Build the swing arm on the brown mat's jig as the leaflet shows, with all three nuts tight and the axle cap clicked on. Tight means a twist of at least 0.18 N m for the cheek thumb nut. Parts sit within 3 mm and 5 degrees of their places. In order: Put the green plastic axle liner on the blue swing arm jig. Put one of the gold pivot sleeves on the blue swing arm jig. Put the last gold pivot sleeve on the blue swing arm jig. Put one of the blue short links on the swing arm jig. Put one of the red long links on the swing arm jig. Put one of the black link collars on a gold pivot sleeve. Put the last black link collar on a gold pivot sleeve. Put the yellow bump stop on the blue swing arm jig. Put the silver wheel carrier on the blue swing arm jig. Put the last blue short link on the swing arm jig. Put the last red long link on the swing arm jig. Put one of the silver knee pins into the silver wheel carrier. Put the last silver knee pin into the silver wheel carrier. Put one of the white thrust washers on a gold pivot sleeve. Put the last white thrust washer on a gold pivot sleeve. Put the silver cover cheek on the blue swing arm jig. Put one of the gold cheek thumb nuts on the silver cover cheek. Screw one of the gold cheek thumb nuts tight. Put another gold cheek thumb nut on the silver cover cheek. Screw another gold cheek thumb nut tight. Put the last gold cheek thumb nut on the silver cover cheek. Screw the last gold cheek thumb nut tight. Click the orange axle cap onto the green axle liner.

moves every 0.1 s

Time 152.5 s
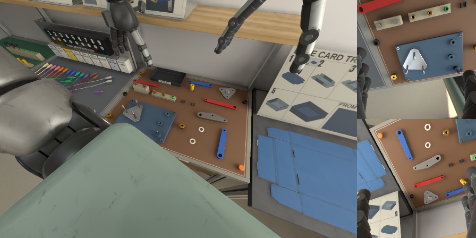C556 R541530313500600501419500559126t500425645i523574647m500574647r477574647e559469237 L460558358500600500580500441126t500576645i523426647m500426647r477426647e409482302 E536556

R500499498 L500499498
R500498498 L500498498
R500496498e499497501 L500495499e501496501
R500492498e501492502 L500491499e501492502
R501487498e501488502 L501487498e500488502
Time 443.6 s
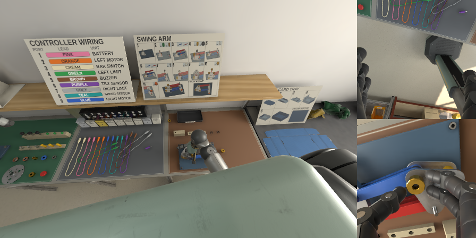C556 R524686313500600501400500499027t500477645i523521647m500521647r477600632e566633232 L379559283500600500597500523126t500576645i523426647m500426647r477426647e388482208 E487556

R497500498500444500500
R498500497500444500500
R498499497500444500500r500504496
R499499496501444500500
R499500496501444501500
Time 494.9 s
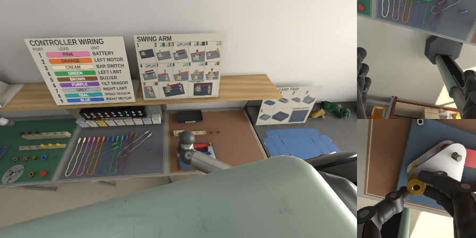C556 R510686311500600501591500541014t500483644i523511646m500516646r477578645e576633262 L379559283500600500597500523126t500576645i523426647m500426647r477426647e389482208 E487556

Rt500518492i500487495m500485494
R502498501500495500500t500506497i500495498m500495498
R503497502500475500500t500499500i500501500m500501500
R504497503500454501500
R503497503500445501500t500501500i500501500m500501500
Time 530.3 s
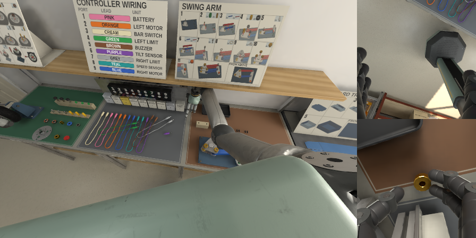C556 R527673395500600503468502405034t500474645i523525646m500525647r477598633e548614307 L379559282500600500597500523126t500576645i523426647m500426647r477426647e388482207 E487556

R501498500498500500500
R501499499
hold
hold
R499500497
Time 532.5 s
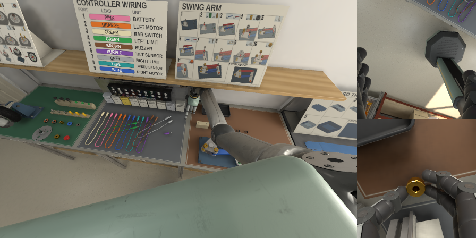C556 R526676393500600501468501405020t500479645i523515646m500518647r477598633e548614307 L379559282500600500597500523126t500576645i523426647m500426647r477426647e388482207 E487556

Ri500495500
Ri500495500
Ri500495500
Rt500503499i500499499m500498499
Rt500507498i500497498m500495499r500503498
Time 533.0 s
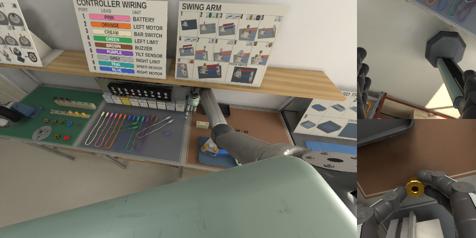C556 R526676393500600501468501405022t500478645i523510647m500518646r477598633e548614307 L379559282500600500597500523126t500576645i523426647m500426647r477426647e388482207 E487556

Rr500498501
Rt500507498i500496498m500495499r500495504
Rt500507498i500495498m500494498r500494505
Rt500508498i500494498m500493498r500493505
Rt500508497m500492497
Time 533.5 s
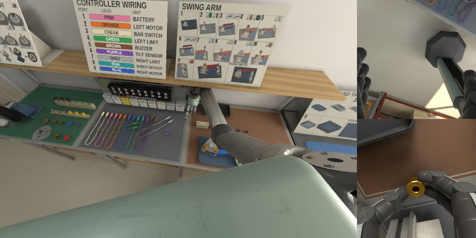C556 R526676393500600501468501405018t500481645i523510646m500517647r477593637e548614307 L379559282500600500597500523126t500576645i523426647m500426647r477426647e388482207 E487556

Ri500494498
R500496499
R501490499
R502490497503502500500
R503494494508505501500
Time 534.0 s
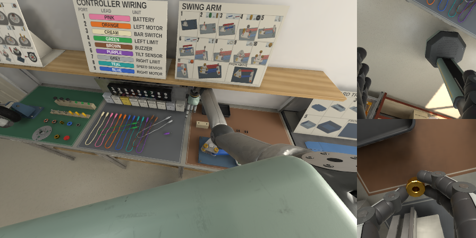C556 R527674393500600503467502406018t500481644i523510646m500517646r477585643e548615305 L379559282500600500597500523126t500576645i523426647m500426647r477426647e389482207 E487556

R504498492512508501500
R506499490515511502500
R507499489515512503500
R507498488515511504500t500509497i500493498m500491497
R509494481512510504500t500510496i500492497
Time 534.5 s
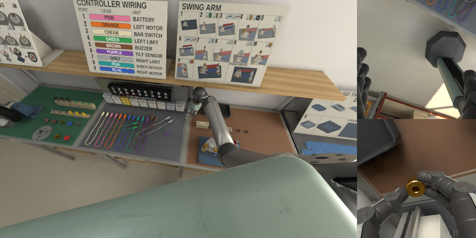C556 R529673389499596529449524417018t500481644i523510646m500517646r477585643e557627288 L379559282500600500597500523126t500576645i523426647m500426647r477426647e388482207 E487556

R514487469508510504500t500512496m500489496
R516483466504509504500
R515485469501507503500t500510497i500493497m500490497r500504498
R510490479500504501500t500511496i500492496m500489496
R505496491
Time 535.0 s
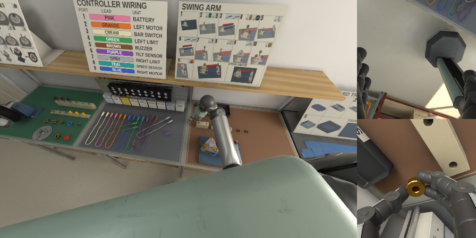C556 R536666374498593536436527428017t500481644i523509646m500516646r477587641e558634270 L379559283500600500597500523126t500576645i523426647m500426647r477426647e388482208 E487556

Ri500492497
hold
hold
hold
Re501497498 L501496498
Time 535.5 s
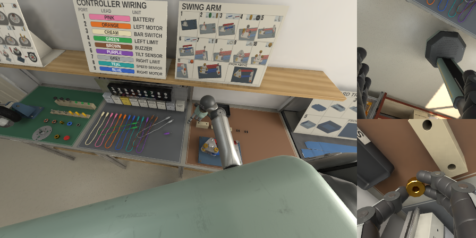C556 R536666374498593536436527428017t500481644i523509646m500516646r477588640e558634269 L379559283500600500597500523126t500576645i523426647m500426647r477426647e388482207 E487556

Re503494498 L501492499e500493502
Re506489499 L501489499e499489502
R501501499e508486499 L502486499e499487502
Re509483499 L502483499e499484502
Re509481500 L502482499e500482502
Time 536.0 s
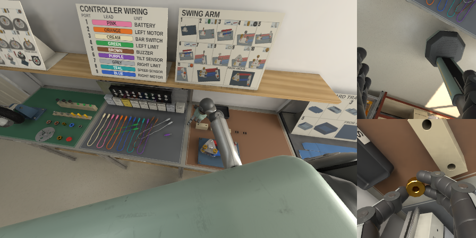C556 R536672374498593536436527428017t500481644i523509646m500516646r477588640e562634268 L379558283500600500597500523126t500576645i523426647m500426647r477426647e388482207 E487556

Re509480500 L501480499e500480502
R500500499500500501500e509479501 L501479499e500479502
R501499499e509478501 L501479499e500479501
Re508479501 L502480499e499480501
Re507480501 L502481498e499481501
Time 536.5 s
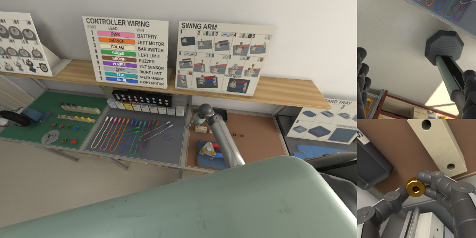C556 R536683374498593536436526428017t500481644i523509646m500516646r477588640e567634268 L379559283500600500597500523126t500576645i523426647m500426647r477426647e388482207 E487556

Re506482501 L501482498e500483502
Re505484502 L501484499e500485502
Re503488502 L501488499e500488502
R500498499e502491501 L501491499e500491502
R500498499e501495501 L501494499e500495502
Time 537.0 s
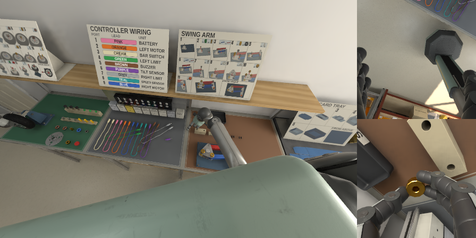C556 R536690374498593536436526428017t500481644i523509646m500516646r477588640e569633268 L379559283500600500597500523126t500576645i523426647m500426647r477426647e388482207 E487556

Re500498501
hold
hold
hold
Re509497506
Re516495511
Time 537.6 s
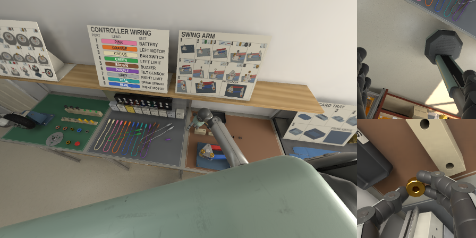C556 R536691374498593536436527428017t500481644i523509646m500516646r477588640e571633269 L379559283500600500597500523126t500576645i523426647m500426647r477426647e388482207 E487556

Re517494513
Re516493513
Re516492515
Re516491516
Re516490517
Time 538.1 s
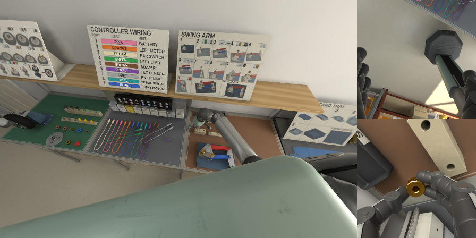C556 R536691374498593536436527428017t500481644i523509646m500516646r477588640e580628277 L379559283500600500597500523126t500576645i523426647m500426647r477426647e388482207 E487556

R500499499e516488518
Re515487518
Re515486519
Re515485521
Re514483521
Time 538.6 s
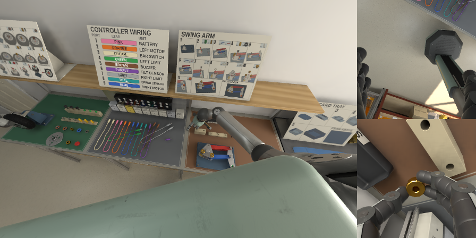C556 R536691374498593536436527428017t500481644i523509646m500516646r477588640e590621286 L379559283500600500597500523126t500576645i523426647m500426647r477426647e388482207 E487556

Re513482521
Re512481521
Re510481521
Re509480520
R501499499e507480520
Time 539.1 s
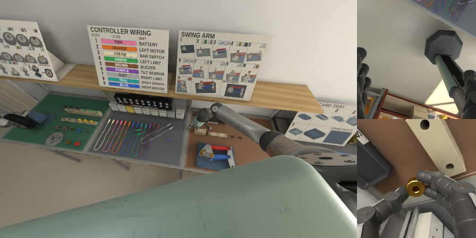C556 R536691374498593536436527428017t500481644i523509646m500516646r477588640e596611297 L379559283500600500597500523126t500576645i523426647m500426647r477426647e388483207 E487556

R501499499e506480520
Re504480520
Re503479520
Re501479519
Re500480518
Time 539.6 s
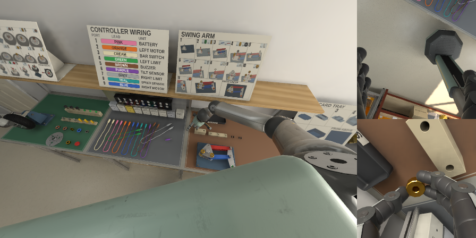C556 R536691373498593536436526428017t500481644i523509646m500516646r477588640e599600307 L379559283500600500597500523126t500576645i523426647m500426647r477426647e388482207 E487556

Re498480518
Re497480517
R501499498e497480516
R506494487496500500500e504483509
R511486473492499500500e512487500
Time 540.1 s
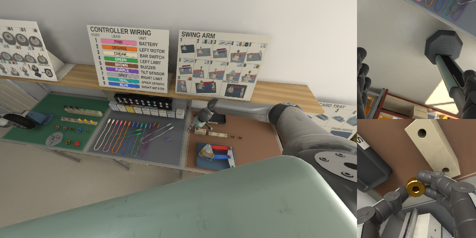C556 R537689370498594533436524427017t500481644i523509646m500516646r477588640e600589314 L379559283500600499597500523126t500576645i523426647m500426647r477426647e388482207 E487556

R516480461490499500500e518488494
R518479455489499500500e520487492
R517479453487499500500
R516482453487499500500
R514488452487499500500
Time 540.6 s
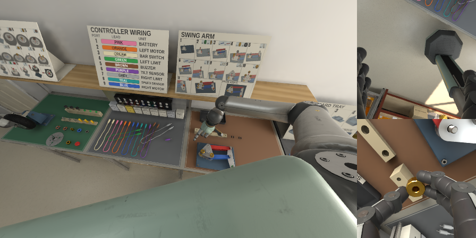C556 R546680346497599512437508422017t500481644i523509646m500516646r477588640e611582310 L379559283500600500597500523126t500576645i523426647m500426647r477426647e388483207 E487556

R512495451488499500500
R511500456491499500500
R510503467495500500500i500493497m500488495r500499500
R507503480
Rr500498501
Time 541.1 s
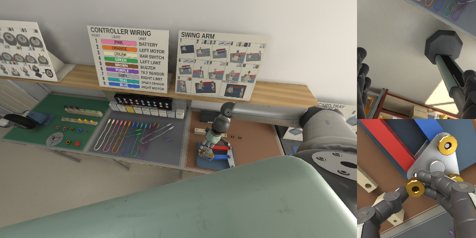C556 R551680328497600501438499422017t500481644i523509646m500516646r477587641e617581305 L379559283500600500597500523126t500576645i523426647m500426647r477426647e388483207 E487556

Rt500508498i500496499m500491497r500495503
Rt500507498m500492497
hold
Rt500508497
R500500499500500499500
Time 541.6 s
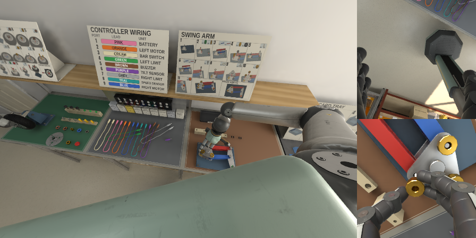C556 R551680328497600501438499422018t500480645i523510647m500516646r477582644e617581305 L379559283500600500597500523126t500576645i523426647m500426647r477426647e388483207 E487556

R498502500500500497500
R497505501500500497500
R498507501500500498500
R500508499
R501508499
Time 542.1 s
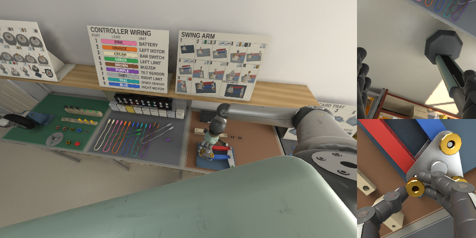C556 R550684329501600500438501422018t500481645i523510647m500516646r477582644e614584307 L379559283500600500597500523126t500576645i523426647m500426647r477426647e388483207 E487556

R501507499
R501504499
hold
hold
Rt500509497i500494497m500490496
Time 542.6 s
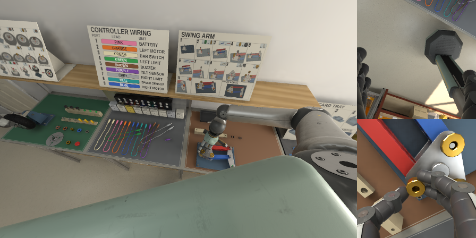C556 R550686329501600501438501422018t500481645i523510647m500517646r477582644e613585306 L379559283500600500597500523126t500576645i523426647m500426647r477426647e388483207 E487556

R501499500500509500500t500514494i500490495m500486494r500501499
R502499501501529500500t500522490i500483492m500480491r500502499
R503499501501545500500t500525488i500482491m500478490r500500499e502501498
R503499501501552501500m500477490r500499500
R504498500501553501500r500498501
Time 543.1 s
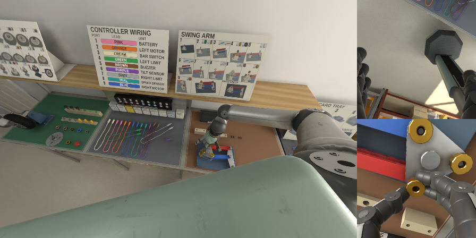C556 R551686329500600501402500480016t500482644i523508646m500516646r477582643e614585305 L379559283500600500597500523126t500576645i523426647m500426647r477426647e388482207 E487556

R504498499500553500500r500496502
R504499499500552500500
R503499498500553500500
R503498497500553500500
R503499497500553500500e502501497
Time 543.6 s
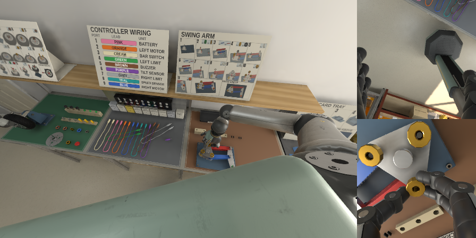C556 R553686329500600501430499571015t500482644i523508646m500516646r477578645e616588302 L379559283500600500597500523126t500576645i523426647m500426647r477426647e388482207 E487556

R502499496501553500500
R502498496501552500500
R501499496500553500500
R500499496500553500500
R500498496500545500500
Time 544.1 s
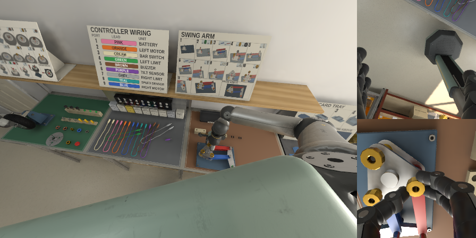C556 R553686327501600501520499598015t500482644i523508646m500515646r477578645e616590299 L379559283500600500597500523126t500576645i523426647m500426647r477426647e388482207 E487556

R500499498500524501500
R500499499500507500500
Rt500523489i500484492m500479490r500499500
hold
Rt500514494i500490496m500487495
Rt500502499i500498499m500498499r500501500
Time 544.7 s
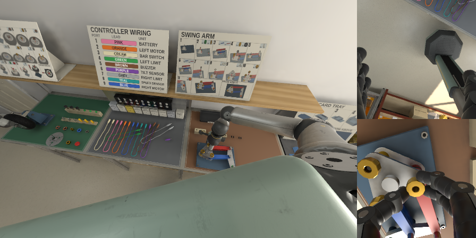C556 R553686327501600501532499595016t500482644i523509646m500516646r477577645e616591299 L379559283500600500597500523126t500576645i523426647m500426647r477426647e388482207 E487556

R500498500500491501500t500499500i500501500m500501500
R501496501500471500500
R501495502499454500500e499493508
R500497503499448500500t500500499i500500499m500501500e498493509
R500499503500447500500t500497500i500503499m500504500
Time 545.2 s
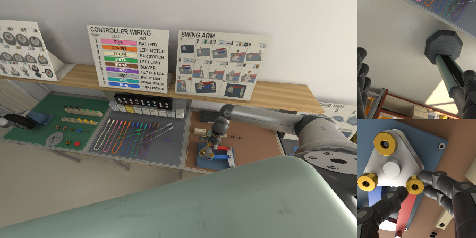C556 R553685329500600501465500594021t500479644i523512646m500518646r477578645e616588301 L379559283500600500597500523126t500576645i523426647m500426647r477426647e388482207 E487556

R499499502500448500500t500496500i500503499
R498499501500448500500t500496500m500502500
R497499501500447500500t500499500
R497499501500448500500t500501500m500499500
R497500500499448500500t500502500i500503501m500499500r500509495
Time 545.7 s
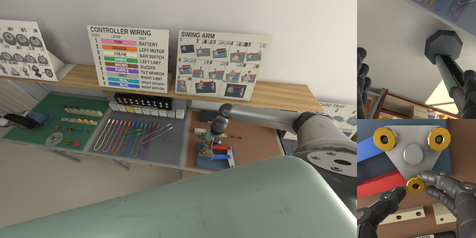C556 R552684330500600501402500522026t500476645i523515646m500520646r477579645e615586303 L379559283500600500597500523126t500576645i523426647m500426647r477426647e388482207 E487556

R496500499499447500500i500505501m500501500r500514492e496495508
R497500498500448500500i500505500m500501500r500513492
R497499498500447500500i500504500r500512492
R497500497500448500500t500499500i500503500r500510492
R498501497500456500500r500509493
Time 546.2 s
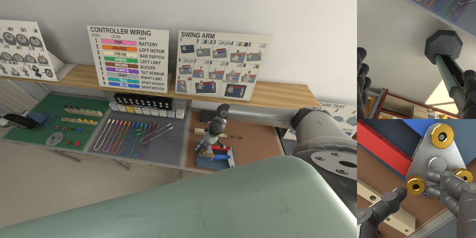C556 R550685329501600501428501431026t500477644i523521646m500521646r477597633e613585306 L379559283500600500597500523126t500576645i523426647m500426647r477426647e388482207 E487556

R499501498500476500500
hold
Rr500502499
hold
Rt500502500i500498500m500498500
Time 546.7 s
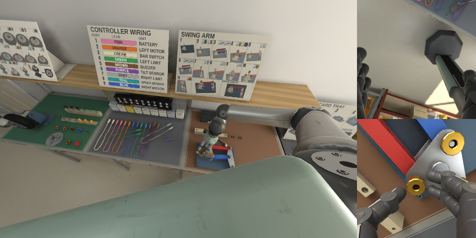C556 R550685329501600501437501422027t500477645i523521646m500521646r477602630e613585307 L379559283500600500597500523126t500576645i523426647m500426647r477426647e388482207 E487556

Rt500504500i500496500m500496500
hold
R501499499500501501500t500504500i500496500m500496500
Rt500504500i500496500m500496500
Rt500499500i500496500m500501500
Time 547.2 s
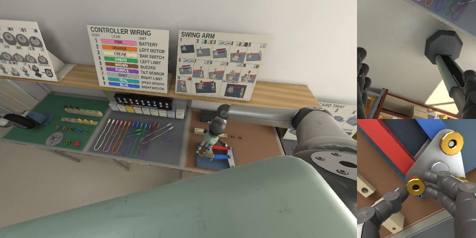C556 R550685329500600501436500423019t500481645i523516646m500518647r477601631e614584306 L379559283500600500597500523126t500576645i523426647m500426647r477426647e388482207 E487556

R500499499501501500500i500496500m500501500
Ri500496500
R501499500500509500500i500496500
R502499501500529500500t500502500i500499500m500498500
R503500501500545500500t500509497i500494497m500492497r500499500
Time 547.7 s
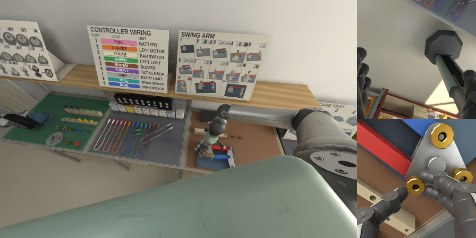C556 R550685329500600501416501445020t500480645i523512647m500518647r477601631e614585306 L379559283500600500597500523126t500576645i523426647m500426647r477426647e388482207 E487556

R504500501500551500500t500515494i500490495m500488495r500496503e501502498
R504499501500552500500t500519492i500486494m500484494r500494505e502501498
R504499500500552500500t500520491i500485494m500483494r500495504e502502496
R504499499500553500500t500522490i500484493m500481493r500496503
R504499498501552500500t500523489i500483492m500481492r500496502
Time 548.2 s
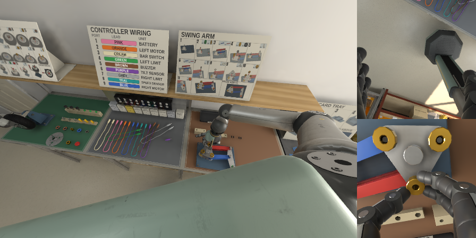C556 R552685330500600501408500539015t500483644i523510645m500515646r477592638e615586303 L379559283500600500597500523126t500576645i523426647m500426647r477426647e388482207 E487556

R504499497501552500500r500497502
R503499497500553500500r500498501
R503499497500552500500r500495503
R502499496500552500500
R501499496500553500500e501502498
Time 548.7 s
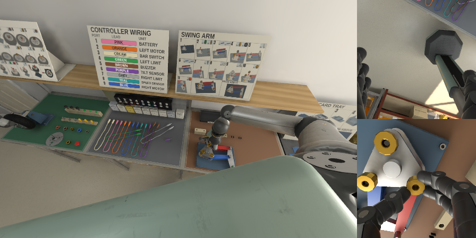C556 R554685328500600501483499598015t500483644i523510645m500515646r477585642e617589300 L379559283500600500597500523126t500576645i523426647m500426647r477426647e388482207 E487556

R500499496500552500500i500484492r500497502
R500499497500544500500
R500499498500524500500
Rr500500499
Rt500522489i500485493m500482492r500501499
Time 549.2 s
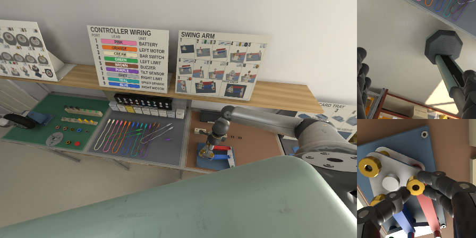C556 R553685327500600501532499595015t500483644i523510645m500515646r477583643e617590299 L379559283500600500597500523126t500576645i523426647m500426647r477426647e388482207 E487556

Rt500516492i500489495m500486494r500499500
Rt500510496i500493497m500491497
Rt500502500i500499500m500498500r500499501
R500499500500492500500t500501500i500501500m500501500
R501498501500471500500t500500499
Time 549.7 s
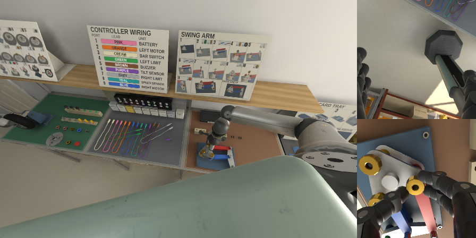C556 R553685327500600501522499598019t500481645i523512646m500517646r477583643e617590299 L379559283500600500597500523126t500576645i523426647m500426647r477426647e388482207 E487556

R500498503500454501500t500500499i500501499m500501499
R500498503499448500500t500500499i500500499
R500499502500448500500t500498499i500503499m500504500
R499499502500447500500i500503500
R498499501500448500500m500502500e497494508
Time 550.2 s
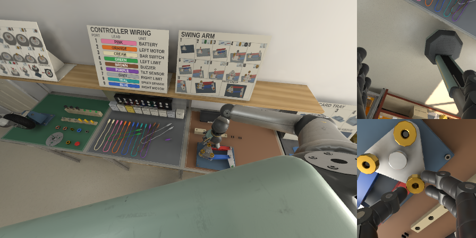C556 R553685329500600501431500573024t500478644i523515645m500520646r477582644e616588301 L379559283500600500597500523126t500576645i523426647m500426647r477426647e388482207 E487556

R497499501500447500500t500500501
R497499501500448501500i500503500r500507496
R496500500499447501500t500500501i500505501m500501501r500510494
R497500499500447500500i500505501r500509494
R497499498500447500500i500504501r500507495
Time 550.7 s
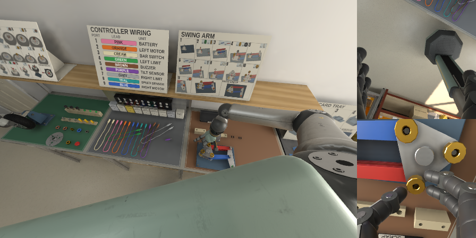C556 R551685330500600500402500482026t500478645i523520646m500521647r477591639e615586304 L379559283500600500597500523126t500576645i523426647m500426647r477426647e388482207 E487556

R497499498500447500500t500499500r500510491
R497501497500447500500r500511491
R497501497500456500500e497496506
R498500498500476500500
hold
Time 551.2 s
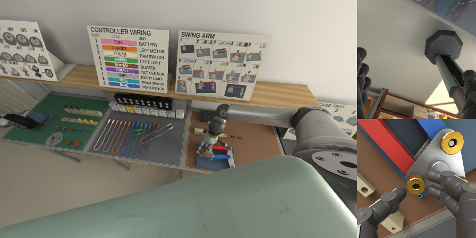C556 R550685329500600500437500422027t500477645i523521646m500521647r477599632e613584307 L379559283500600500597500523126t500576645i523426647m500426647r477426647e388482207 E487556

Rr500504496
hold
Rt500502500i500497500m500497500r500503497
R501500499501501501500t500504500i500495500m500495500
Rm500495500
Rt500504500i500495500m500495500r500503497
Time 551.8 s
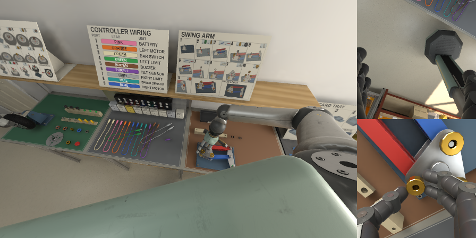C556 R550685329500600501437500423020t500480645i523517647m500518647r477599632e614584306 L379559283500600500597500523126t500576645i523426647m500426647r477426647e388482207 E487556

Rt500504500i500495500m500499500
R501499499500501500500t500499500i500495500
Ri500495500
Ri500495500
R501499500500509500500t500504499i500498499m500496499
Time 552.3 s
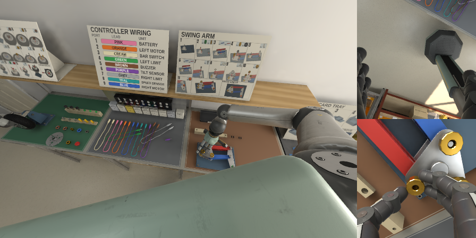C556 R550685329500600501435500424021t500479645i523511647m500518647r477599633e614584306 L379559283500600500597500523126t500576645i523426647m500426647r477426647e388482207 E487556

R502499501500529500500t500513496i500492496m500489496r500501499
R503500502501545500500t500518493i500488494m500485494r500497502
R504500501500552500500t500519492i500487494m500484493r500495504
R504499501500553500500t500520491i500485493m500482493r500495504
R504499500500552500500t500522490i500484492m500480492r500497502
